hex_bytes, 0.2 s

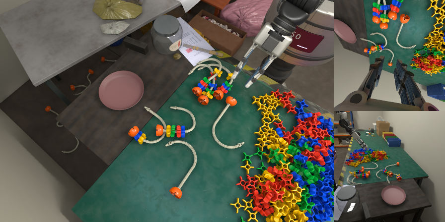R 230 602 393, -43 81 -40, 80 14 -58, 36. Camera 883, -3 91 41, 100 3 0

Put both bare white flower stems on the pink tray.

8918218CD800800800B3C
